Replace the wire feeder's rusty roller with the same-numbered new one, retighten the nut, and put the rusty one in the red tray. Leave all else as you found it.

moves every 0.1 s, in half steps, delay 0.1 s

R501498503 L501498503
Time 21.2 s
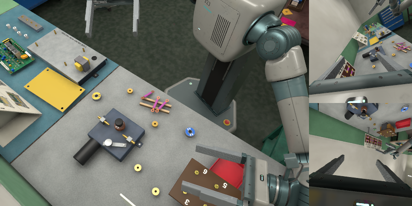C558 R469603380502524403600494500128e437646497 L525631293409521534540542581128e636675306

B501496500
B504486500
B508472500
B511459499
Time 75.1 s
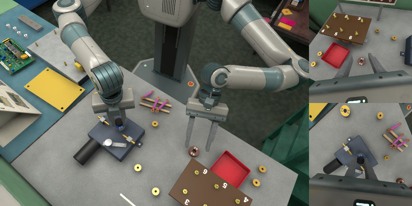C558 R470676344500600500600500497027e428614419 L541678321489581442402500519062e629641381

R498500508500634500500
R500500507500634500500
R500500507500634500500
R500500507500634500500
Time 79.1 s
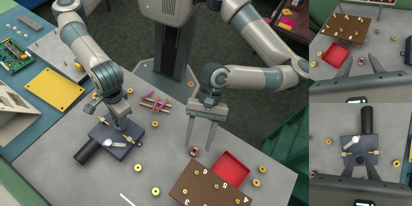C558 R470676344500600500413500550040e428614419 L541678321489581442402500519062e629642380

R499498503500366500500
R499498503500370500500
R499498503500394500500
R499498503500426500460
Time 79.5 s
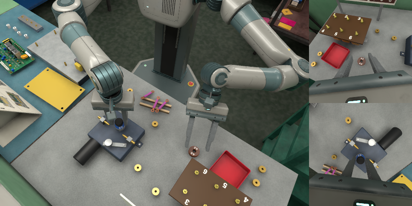C558 R470676344500600500401500485040e428614419 L541678321489581442402500519062e629642380

R499498503500476500500
R499498503500520500500
R499498503498570501500
R499498503498606501500
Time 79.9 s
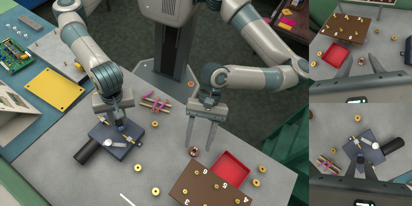C558 R470676344500600500401500488027e428614419 L541678321489581442402500519062e629642380

R499498503500626500500
R498498504500632500500
R498498504500634500500
R498498504501636502500
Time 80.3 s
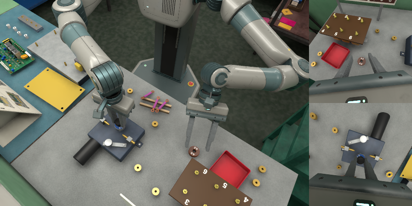C558 R470676344501600500422501562027e428614419 L541678321489581442402500519062e629642380

R498498504501636502500
R498498504500634500500
R498498504500634500500e508510494
R496498505500634500500
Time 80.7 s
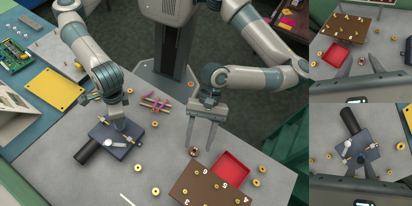C558 R470676344500600500493500600027e428614419 L541678321489581442402500519062e629641380

R496498505500636500500
R497498507500636500500
R497498507500636500500
R497498507500634500500
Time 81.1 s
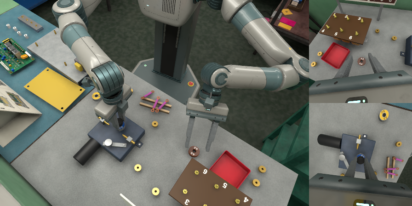C558 R470676344500600499570500572027e428615419 L541678321489581442402500518062e629641381

R497498507500634500500
R498498508502634499500
R498498508502634499500
R498498508502634499500
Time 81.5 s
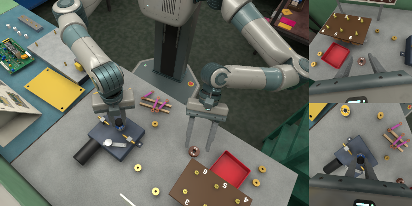C558 R470676343500600500599500487027e428615419 L541678321489581442402500519062e629641381

R498498508500636500500
R498498508500636500500
R500498507500636500500
R500498507500634500500
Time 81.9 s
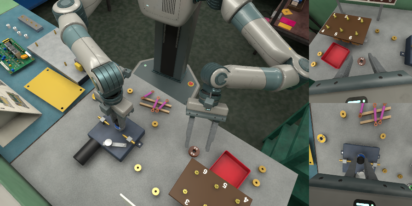C558 R470676344499600500565500424027e428615419 L541678321489581442402500519062e629641381

R500498507499634498500
R500498507499634498500
R500498507500634500500
R502498506500630500500
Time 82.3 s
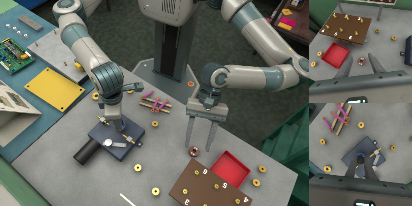C558 R470676344500600500488500401027e428615419 L541678321489581442402500519062e629641381

R502498506500606500500
R501498504500576500500
R501498504500542500500
hold
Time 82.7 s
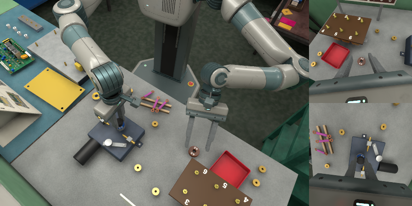C558 R470676344500600501439500421027e429615418 L541678321489581442402500519062e629641381

hold
hold
R501498504500482500513
R501498504500460500500
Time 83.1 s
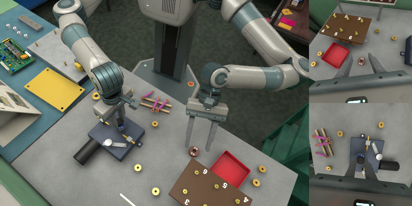C558 R470676344500600501442500419040e429615418 L541678321489581442402500519062e629641381

R501498504500424500500
R499498503499394498500
R499498503499374498500
R497498502500368500500
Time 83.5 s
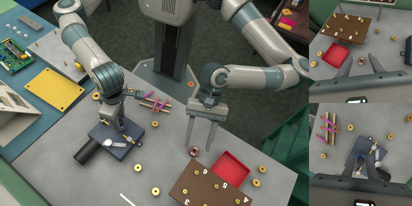C558 R470676344500600500492500400040e428615419 L541678321489581442402500519062e629641381

R498498504500366500500
R499498503500366500500
R499498503499366498500
R499496503499366498500
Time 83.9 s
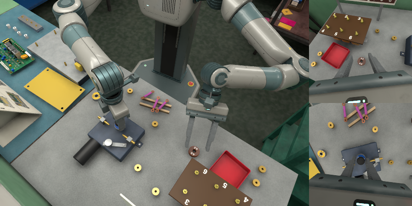C558 R470677344500600500568500427040e428615419 L541678321489581442402500519062e629641381

R499496503500366500500
R499498503500366500500
R499498503500364500500
R499498503499364498500
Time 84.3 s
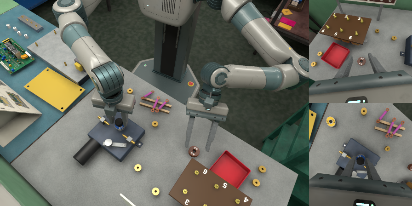C558 R470676344500600501600500501040e428614419 L541678321489581442402500519062e629641381

R499498503499366498500
R499498503500366500500
R499498503500366500500
R499498503500366500500
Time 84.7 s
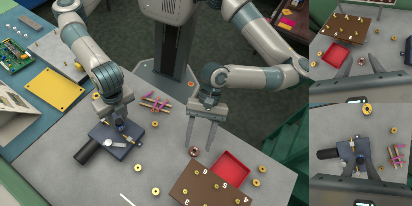C558 R470676344500600500566500575040e428614419 L541678321489581442402500519062e629641381

R499498503500366500500
R498498504500366500500
R499498503500366500500
R499498503500366500500
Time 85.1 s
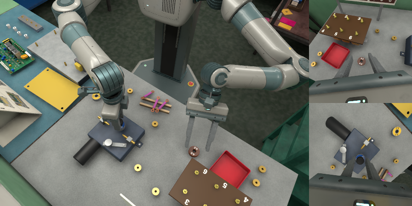C558 R470676344500600500490500599040e428614419 L541678321489581442402500519062e629641381

R499498503500366500500e508510497
R499498503500366500500
R498498504500366500500
R499496503500366500500
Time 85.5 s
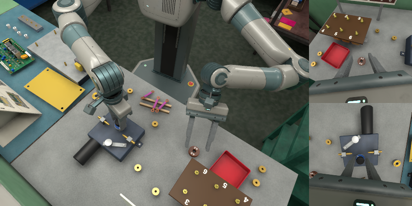C558 R470677344500600500420500560040e428614419 L541678321489581443402500519062e629641381

R499496503500364500500
R501498504500370500500
R499498503500394500500
R499498503500428500460
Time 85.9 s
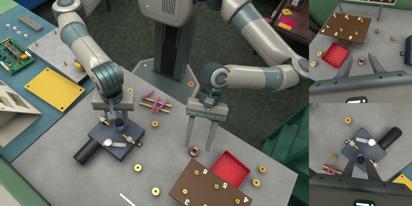C558 R470676344500600500401500485040e428614419 L541678321489581442402500519062e629641381

R499498503500476500500
R499498503500520500500
R499498503500570500500
R499498503500606500500
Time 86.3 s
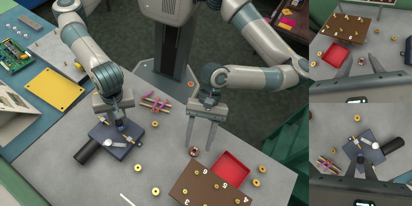C558 R470676344500600500401500489027e428614419 L541678321489581442402500519062e629641381

R499498503500626500500
R498498504500632500500
R498498504500634500500
R498498504500636500500
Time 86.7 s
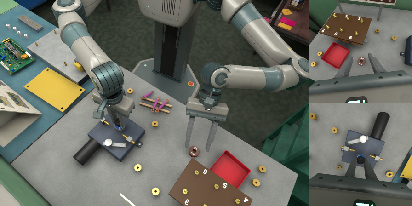C558 R470676344500600500422500563027e428614419 L541678321489581442402500519062e629641381

R498498504500636500500
R498498504500634500500
R498498504500634500500
R496498505500634500500
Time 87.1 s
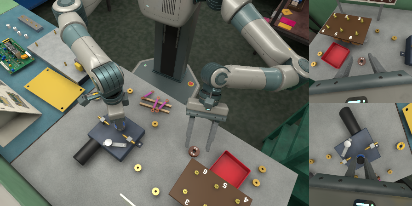C558 R470676344500600500494500600027e428614419 L541678321489581442402500518062e629641381

R496498505500636500500
R497498507500636500500
R497498507500634500500e504510499
R497498507500634500500 Le496500498
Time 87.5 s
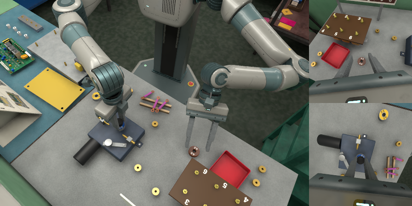C558 R470677344500600500577500564027e428614419 L541678321489581442402500518062e629641381

R497498507500634500500
R498498508500634500500
R498498508500634500500
R498498508500636500500
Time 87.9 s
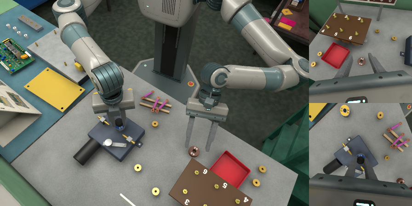C558 R470677343500600500600500497027e428614419 L541678321489581442402500519062e629641381

R498498508500636500500
R498498508500634500500e508512494
R500498507500634500500
R500498507500634500500
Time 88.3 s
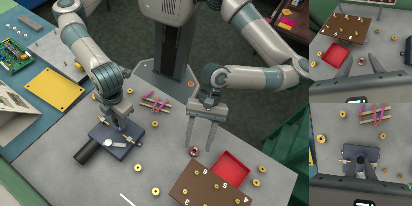C558 R470677344500600500556500417027e428615419 L541678321489581442402500519062e629640381

R500498507500634500500
R500498507500634500500
R500498507500634500500
R502498506500630500500
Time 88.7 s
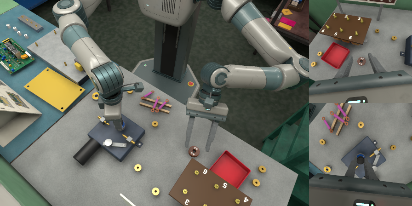C558 R470677344500600500487500401027e428616419 L541678321489581442402500519062e629640381

R502498506500606500500
R502498506500576500500
R501498504500542500500
hold
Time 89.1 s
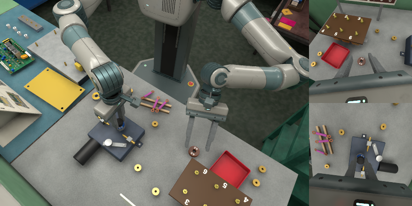C558 R470677344500600500439500421027e428616419 L541678321489581442402500519062e629640381

hold
hold
R501498504500482500513
R501498504500460500500
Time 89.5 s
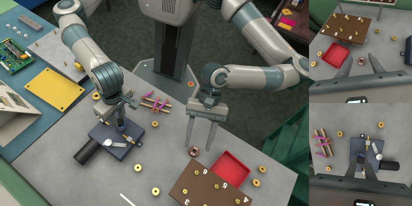C558 R470677344500600500439500421039e428616419 L541678321489581442402500519062e629640381

R501498504500424500500
R499498503500394500500
R499498503500374500500
R497498502500368500500
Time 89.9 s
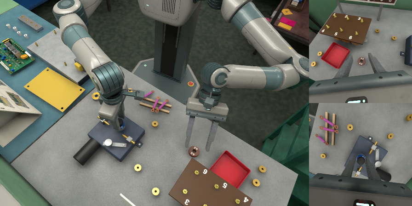C558 R470677344500600500492500400040e428615418 L541678321489581442402500519062e629640381

R498498504500366500500
R498498504500366500500
R499498503499366498500
R499498503499366498500
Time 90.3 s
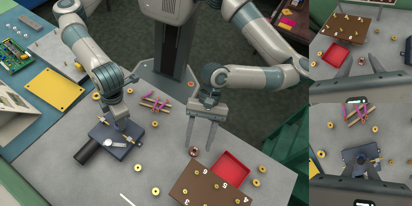C558 R470677344500600500568500427040e428615419 L541678321489581442402500519062e629640381

R499498503500364500500
R499498503500364500500
R499496503500366500500
R499496503500366500500
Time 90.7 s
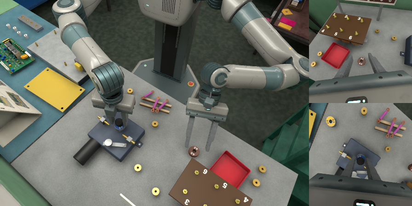C558 R470677344500600500600500501040e428615419 L541678321489581442402500519062e629640381

R499496503500366500500
R499498503500366500500
R499498503499366498500
R499498503500364500500
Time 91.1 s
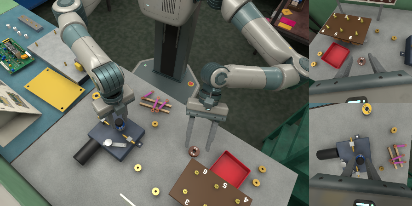C558 R470677344500600500567500574040e428614419 L541678321489581442402500519062e629640381

R499498503500364500500
R499498503500366500500
R499498503502366499500
R498498504500366500500
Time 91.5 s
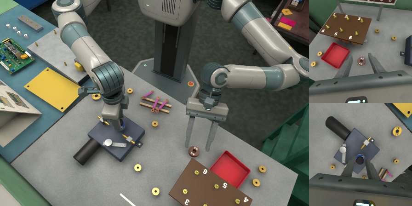C558 R470677344500600500479500598040e428614419 L541678321489581442402500519062e629640381

R499498503500366500500
R499498503500366500500
R499498503500366500500
R499498503500364500500
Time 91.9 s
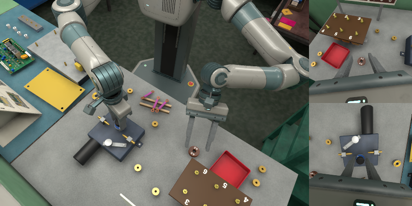C558 R470677344500600500420500559040e428614419 L541678321489581442402500519062e629640381

R498498504500364500500
R498498504500370500500
R499498503500394500500
R499498503500428500460
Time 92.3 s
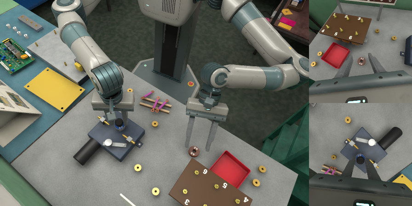C558 R470677344500600500402500479037e428613419 L541678321489581442402500519062e629640381

R499498503500476500500
R499498503500520500500
R499498503500566500500
R499498503500598500500
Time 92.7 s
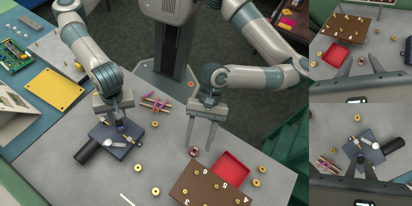C558 R470677344500600500400500495027e428613419 L541678321489581442402500519062e629640381

R499498503500616500500
R499498503500620500500
R498498504500622500500e507510495
R498498504500624500500
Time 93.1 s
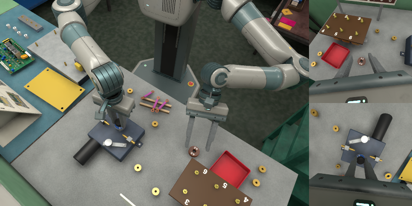C558 R470677344500600500417500555028e428614419 L541678321489581442402500519062e629640381

R498498504500626500500
R497498502500632500500
R494498502500634500500
R491498501500636500500
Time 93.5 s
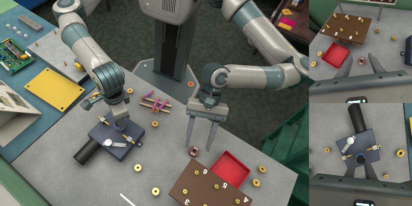C558 R471677344501600500473500596029e428615418 L542678321489581442402500518062e629639381

R492500503501636502500
R492500506501638502500
R492500506501638502500
R491500508501638502500
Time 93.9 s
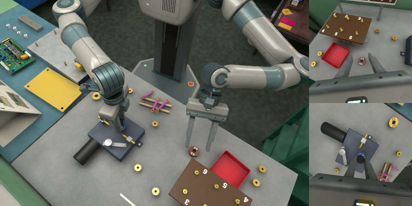C558 R471677343501600499555501584029e428615419 L541678321489581443402500518062e629639381

R491500511504638502500
R494500509503632501500
R497500509503612501500
R497500507503586501500
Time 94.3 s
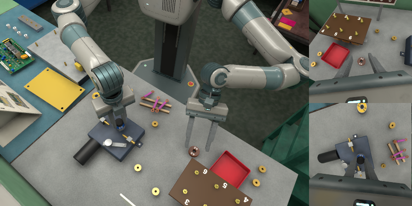C558 R470677344500600499593500536028e427615419 L541678321489581442402500519062e629639381

R499500506503554501500
hold
hold
R499500503500516500500
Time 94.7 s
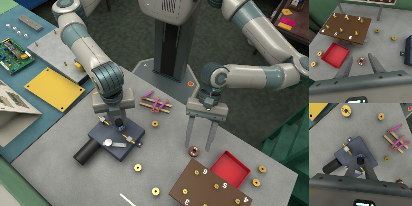C558 R470677344500600500598500518027e428615419 L541678321489581442402500519062e629639381

hold
R499500503
R499500503500512500529
hold
hold
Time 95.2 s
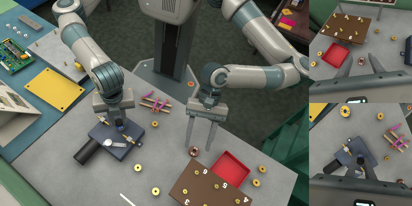C558 R470677344500600500599500516054e428615419 L541678321489581442402500519062e629639381

hold
R499496503
R499488503
R499476503
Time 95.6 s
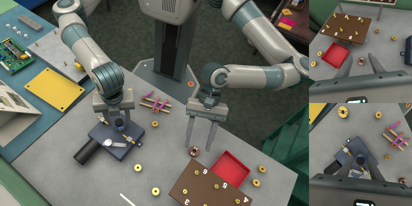C558 R470677344500600500599500513056e428615419 L541678321489581442402500519062e629639381

R498454504497500499500
R496438508496500501534
R489434520488500501500
R481440533480500499500 L499500503500500500494
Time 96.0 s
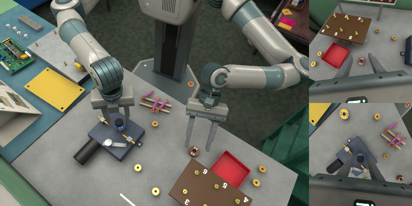C558 R470669345499600498599501513081e425609420 L541678321489581442402500519062e629639381

R470452545470500499500 L501510504
R463458555464500501500 L499522506
R463464562460500501500 L499538506
R466464563458500500500 L501548504
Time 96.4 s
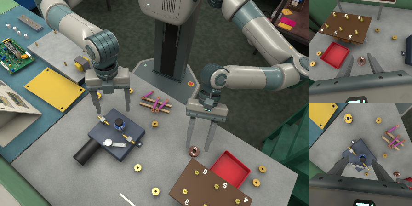C558 R464661352499598479599504512090e405607430 L541681321489581443402500519056e630641382

R466466560460500498500 L501552504
R468468556464500501500 L499548503
R473474545471500501500 L499540503
R481482533481500501500 L501528502
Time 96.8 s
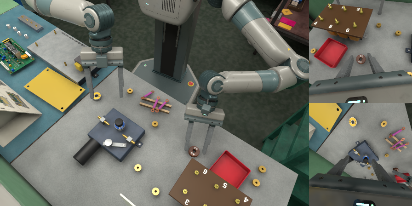C558 R459655362498590456599507511090e390607441 L541690321489581443402500519056e630644383

R490490517490500500500 L501516502
R496496508
hold
L499496503500500500460
